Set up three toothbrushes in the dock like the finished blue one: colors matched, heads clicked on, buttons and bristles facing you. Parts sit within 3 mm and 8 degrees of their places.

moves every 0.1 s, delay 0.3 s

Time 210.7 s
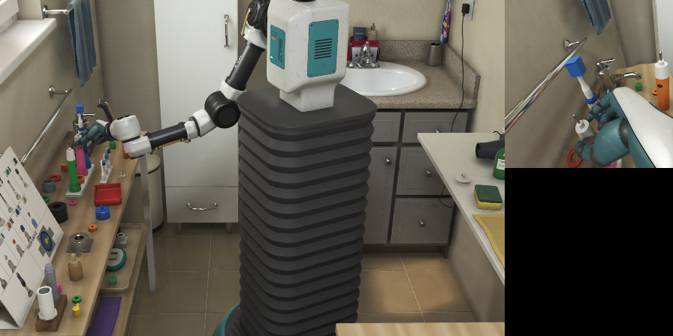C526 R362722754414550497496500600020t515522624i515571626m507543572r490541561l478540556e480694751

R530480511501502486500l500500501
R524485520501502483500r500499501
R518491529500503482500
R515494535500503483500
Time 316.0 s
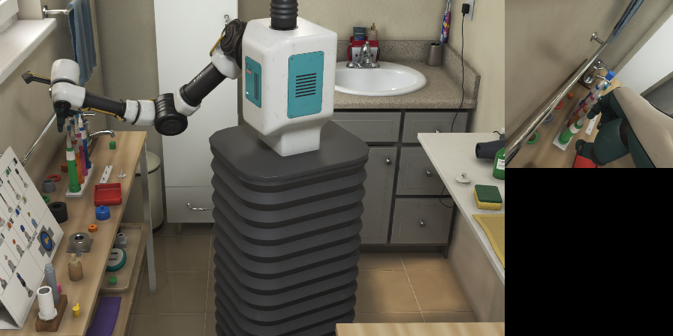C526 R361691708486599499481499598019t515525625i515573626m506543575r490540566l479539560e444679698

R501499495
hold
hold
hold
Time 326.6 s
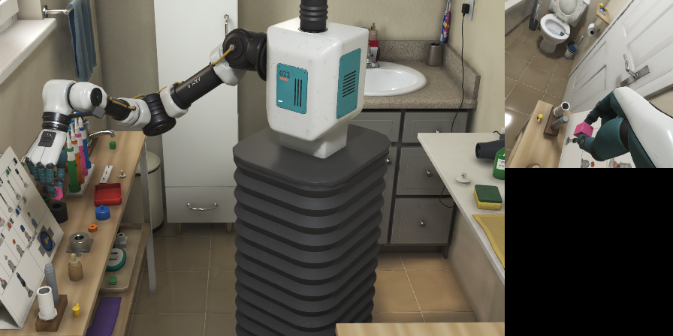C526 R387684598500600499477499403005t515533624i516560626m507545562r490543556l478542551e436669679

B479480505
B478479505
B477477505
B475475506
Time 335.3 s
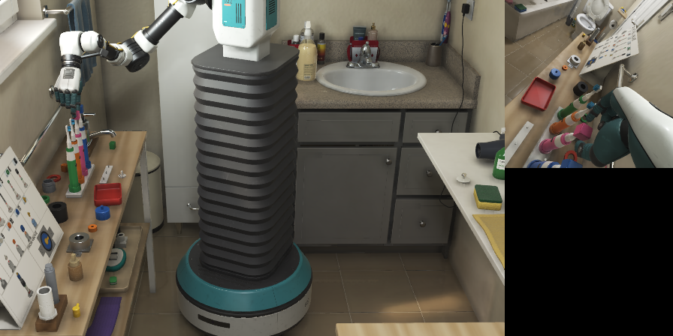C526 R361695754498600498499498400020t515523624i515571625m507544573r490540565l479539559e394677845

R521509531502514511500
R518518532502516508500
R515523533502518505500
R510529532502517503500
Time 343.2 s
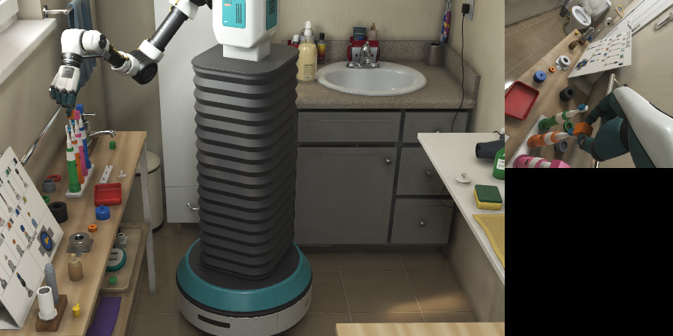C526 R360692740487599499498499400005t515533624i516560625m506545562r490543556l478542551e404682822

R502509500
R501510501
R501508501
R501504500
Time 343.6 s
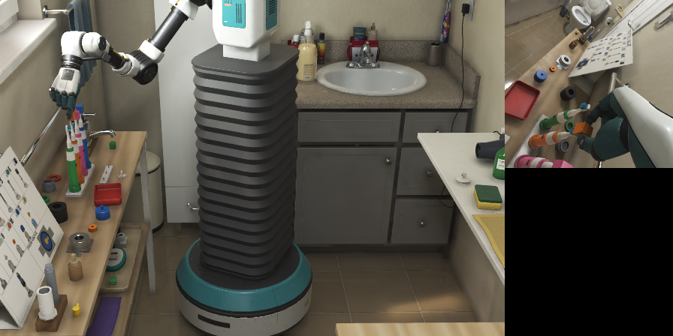C526 R360694740487599499498499400005t515533624i516560625m506545562r490543556l478542551e405682823

hold
hold
hold
hold
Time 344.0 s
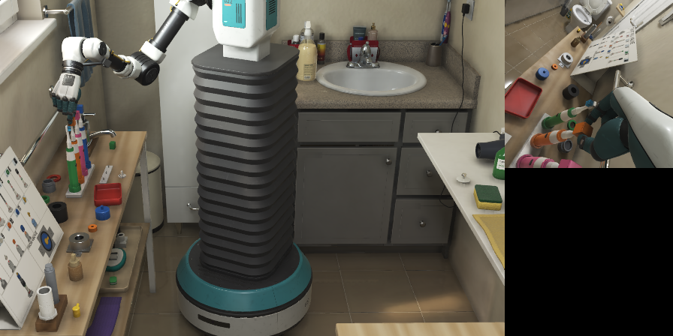C526 R360698740487599499498499400005t515533624i516560625m506545562r490543556l478542551e406684824

hold
R502498501
Rt502512497i501489497
hold
R501498501
hold
Rt501508497i501491497
Rt500503499i500497499
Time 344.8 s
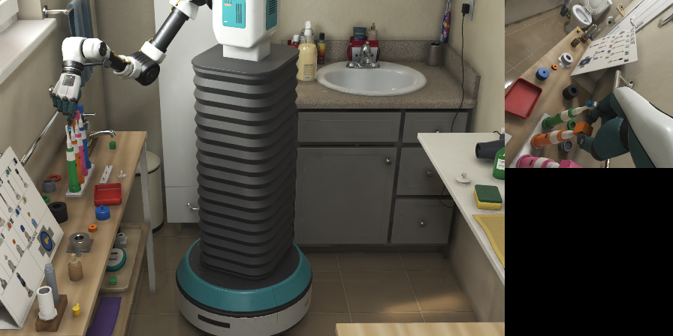C526 R360698740487599499498499400005t516533624i515561626m506545562r490543556l478542551e406684824

Rt500499500i500501500
Rt500497500i500503500
Rt500495500i500505500
Rt500492500i500507500m500499505r500500503l501498503
Rt500495500i500505500m500499504r500499504l501497505
Rm500499507r500498507l500499503
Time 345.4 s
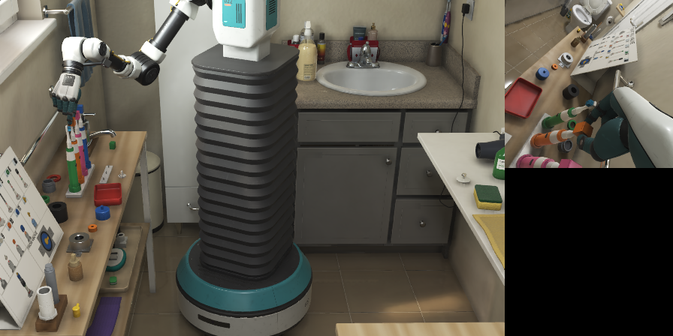C526 R360698740487599499498499400008t516531624i515563626m506545562r490543556l478542551e406684824

R502496500m500500504r500499504l500499505
R503486500t499500500m500500506r500501503
R504474501m500499504r500500502l501499504
R504468501i500499500m500499503r500500502l501500502
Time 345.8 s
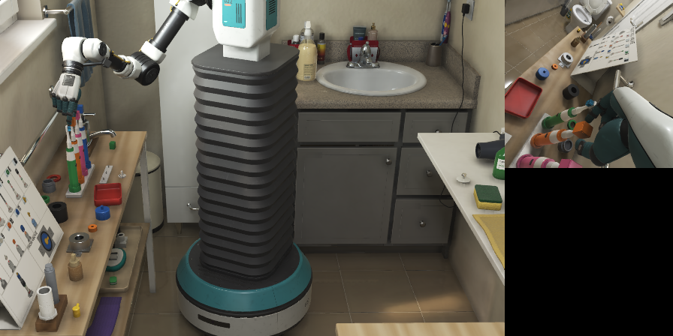C526 R360698740487599499498499400016t516525624i515569626m506544568r490541561l478540555e406683824

R503470501m500500502
R502482500r500500501
R501493500r500499501
R501498500
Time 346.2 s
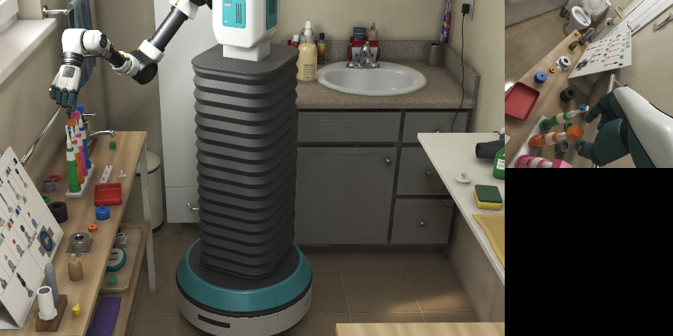C526 R361690740487599499498499400016t515525624i515569626m506543573r490541564l478539559e404681822

Rr500499501
hold
B502504497
B505510491
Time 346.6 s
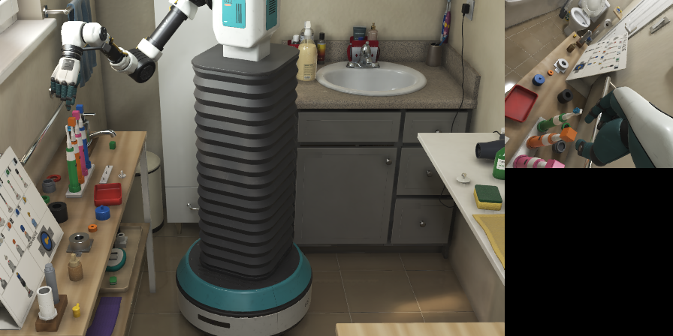C526 R361686740487599499498499400016t515525624i516568626m507543574r490540566l479539559e403680820

B509518484
B513525478
B517533472
B520539467
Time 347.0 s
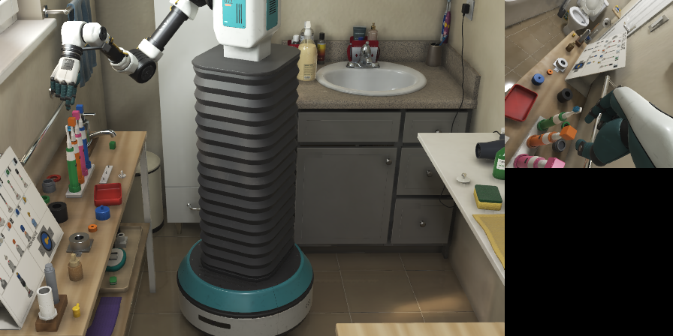C526 R361686741487599499496499400016t515525624i516568626m507543574r490540566l479539559e405680819

B523544462
B526549457
B529553453
B532557450
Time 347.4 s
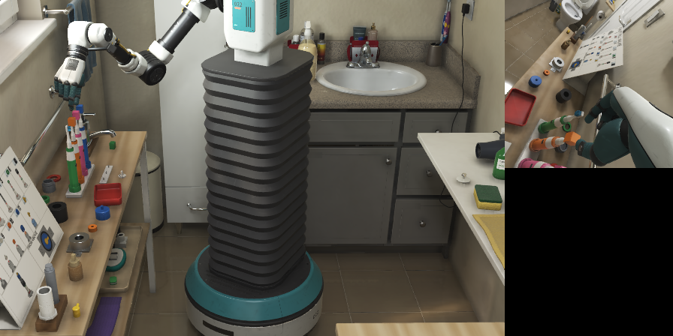C526 R365685739487599500488499401016t515525624i516568626m507543574r490540566l479539559e413680815

B533559448
B533561446
B534562445
B535563445
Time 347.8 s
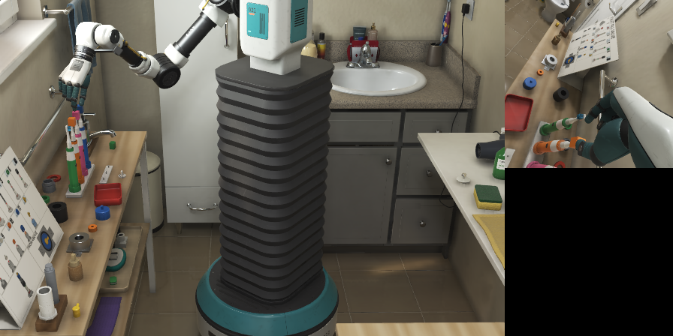C526 R368685737487599502474499404016t515525624i516568626m507543574r490540566l479539559e426680806

B534561447
B532559448
B531556450
B529554453
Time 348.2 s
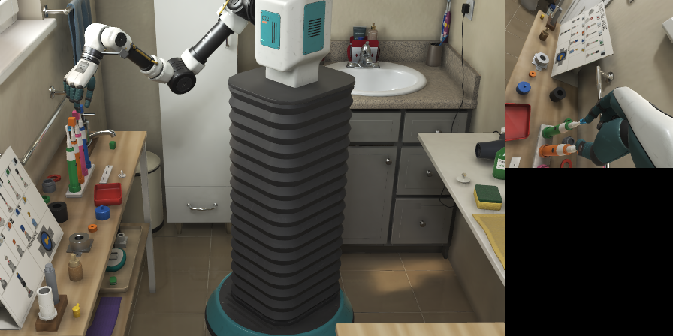C526 R373685733488599505456499410016t515525624i516568626m507543574r490540566l479539559e444680789

B527550457
B524544461
B521539466
B517533471
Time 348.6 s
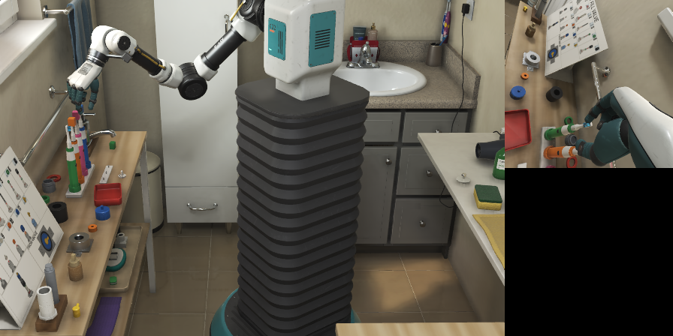C526 R375686730489599506445499416016t515525624i516568626m507543574r490540566l479539559e452680778

B513526477
B509518484
B506511491
hold
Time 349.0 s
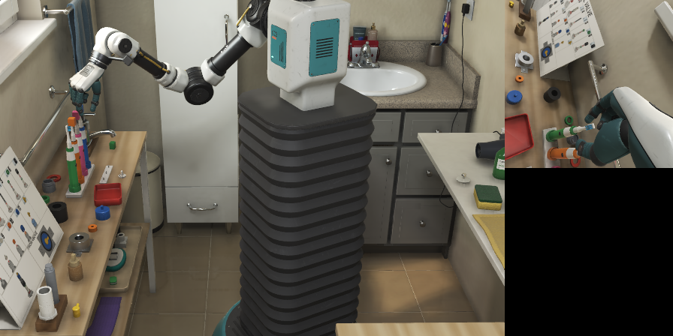C526 R377686727489599508437499423016t515525624i516568626m507543574r490540566l479539559e459680766

hold
hold
hold
hold
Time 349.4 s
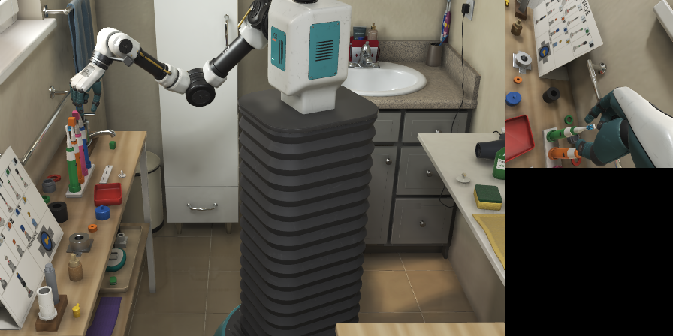C526 R377686727489599508436499424016t515525624i516568626m507543574r490540566l479539559e460680764

hold
hold
hold
hold
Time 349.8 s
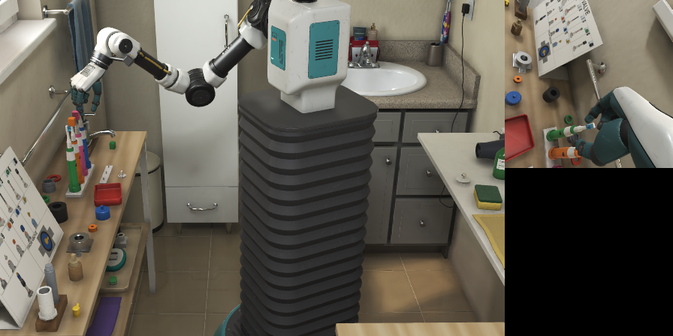C526 R377686727489599508436499424016t515525624i516568626m507543574r490540566l479539559e460680763

R502505509498508498500
R502512518496516496500
R503519527494523495500
R503522533492528495500
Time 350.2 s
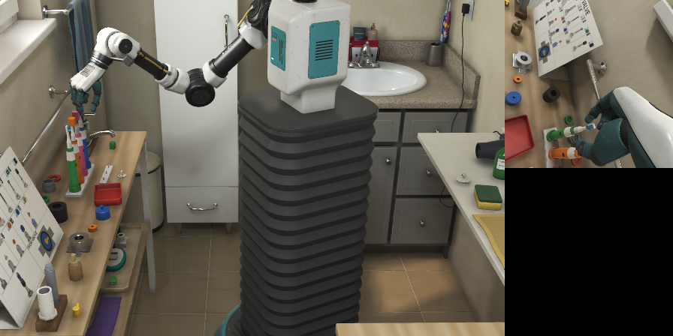C526 R377686727490599507435499424016t515525624i516568626m507543574r490540566l479539559e460680763

R504525537491531495500
R504526537490532495500
R505526536489532497500
R505526537489532498500
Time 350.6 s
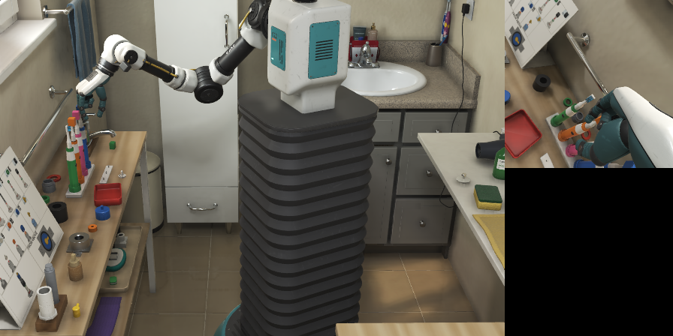C526 R378695740499600499412499453016t515525624i516568626m507543574r490540566l479539559e466681775

R505525536489531500500
R505526536489532501500
R506526536489532502500
R506527536489532503500
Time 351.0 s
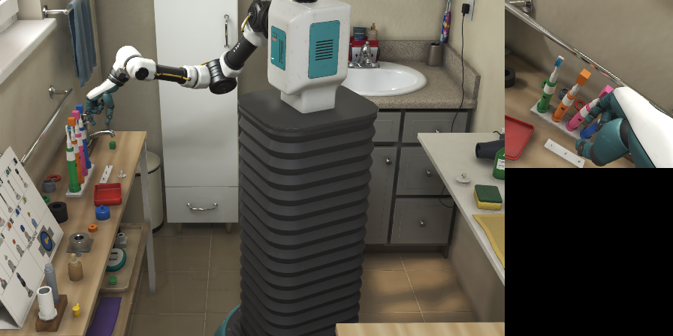C526 R380708757498598481400499504016t515525624i516568626m507543574r490540566l479539559e479679795

R506526535490531504500
R506526534491531505500
R506526534491532507500
R506527534492532508500
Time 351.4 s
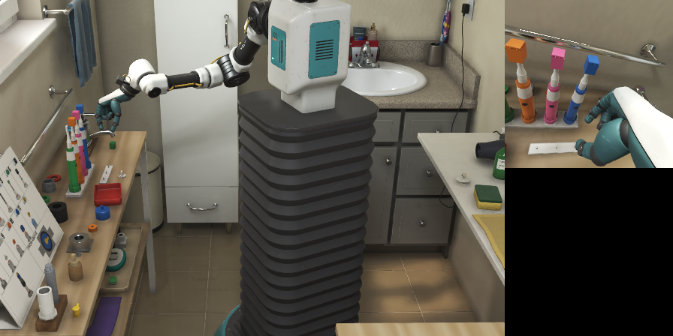C526 R382720773483594470413499549016t515525624i516568626m507543574r490540566l479539559e489678803

R506527534493532509500
R506527533494532509500
R506527532495532510500
R505527532496532511500
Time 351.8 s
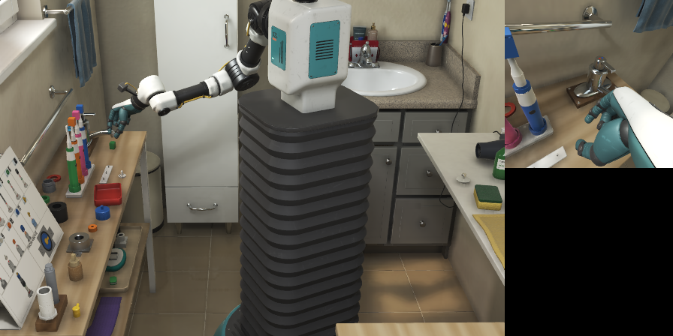C526 R383732788458587473444500583016t515525624i516568626m507543574r490540566l479539559e496682800

R505527532498532511500
R505525530499531510500
R504521525500526509500
R502515518501520507500
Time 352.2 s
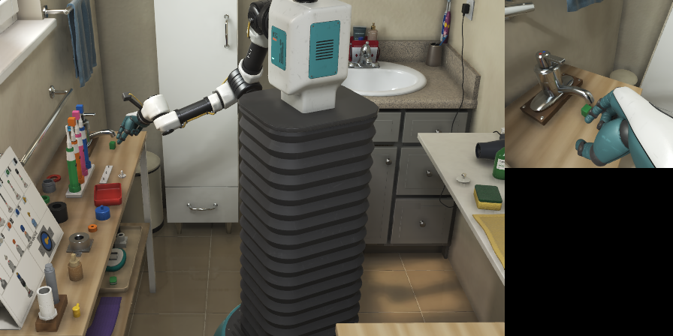C526 R384742802439579489482500598016t515525624i516568626m507543574r490540566l479539559e497687793

R502508509501512504500
R501501502
hold
hold
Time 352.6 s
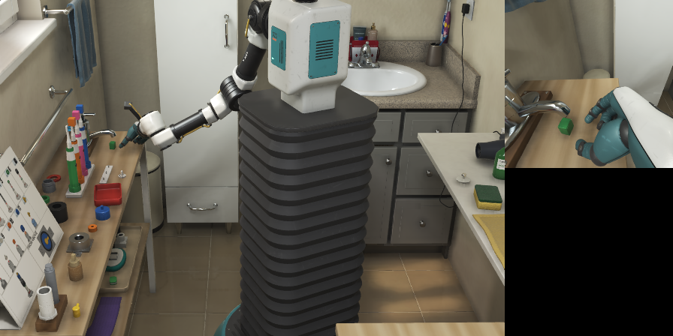C526 R385751813431571513518500598016t515525624i516568626m507543574r490540566l479539559e489691781

hold
hold
R500498500
R499498500
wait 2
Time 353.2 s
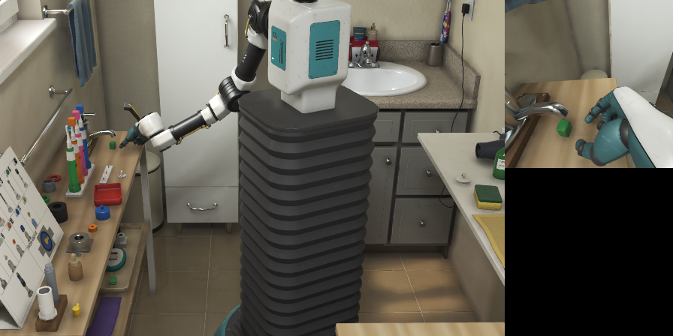C526 R385751813431571513519500598016t515525624i516568626m507543574r490540566l479539559e489691781

hold
R503488495500492500500
R504477491500483500500
R506467488500474501500
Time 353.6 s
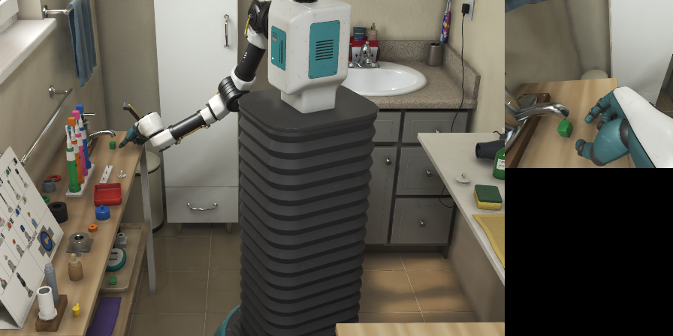C526 R385751813430571513518500598016t515525624i516568626m507543574r490540566l479539559e489691781

R507461486500469501500
R507458484500467500500
R505459483500467500500
R504465484500471500500
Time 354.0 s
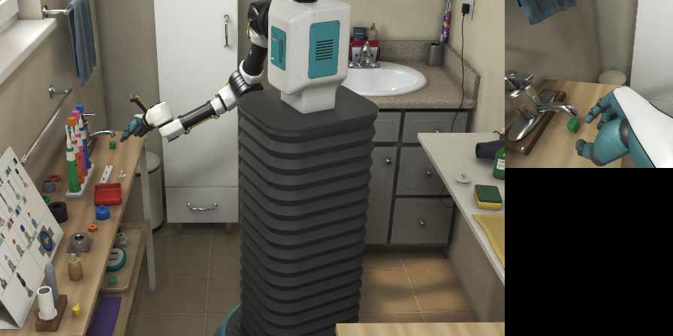C526 R387739808430570489484499599016t515525624i516568626m507543574r490540566l479539559e501684799

R503473487499478500500
R501485491499487500500
hold
hold
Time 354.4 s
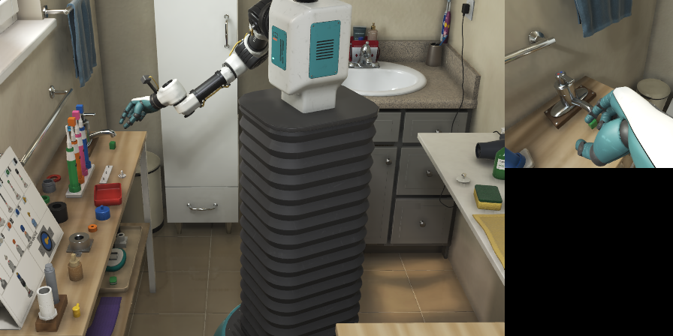C526 R390726801439570464449499586016t515525624i516568626m507543574r490540566l479539559e503666817

hold
R500498500
B500496500
B500488500
B499480500
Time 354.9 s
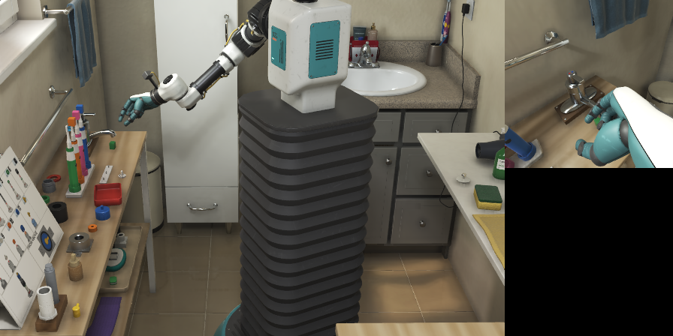C526 R390724799442570459442500582016t515525624i516568626m507543574r490540566l479539559e500656823

B499473500
B499466500
B499461500
B499459500
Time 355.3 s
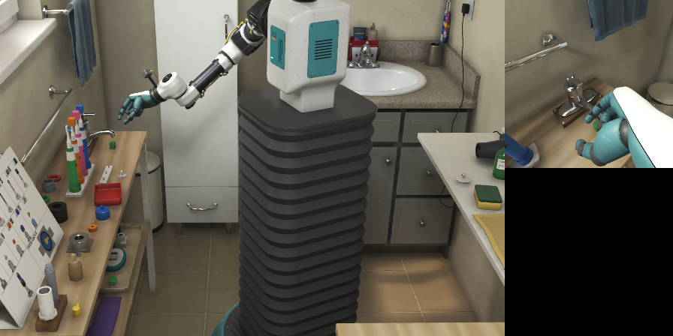C526 R388723805442570459443500582016t515525624i516568626m507543574r490540566l479539559e497657829

B499457500
B499458500
B499460500
B500463500
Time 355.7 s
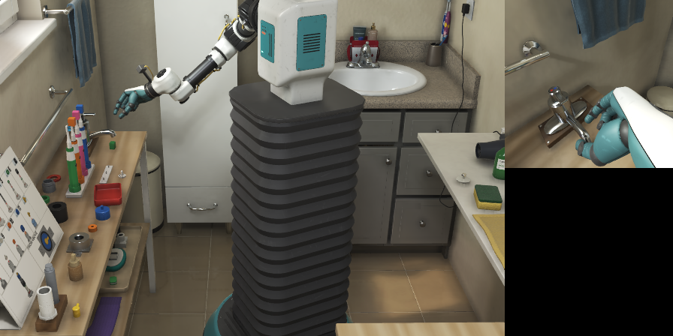C526 R380724821442570459443500582016t515525624i516568626m507543574r490540566l479539559e490656845

B500468500
B499475500
B499482500
B500491500
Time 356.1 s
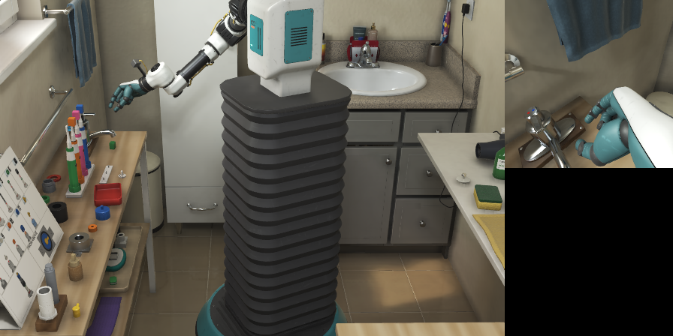C526 R374724834442570459443500582016t515525624i516568626m507543574r490540566l479539559e484656857

hold
hold
hold
hold
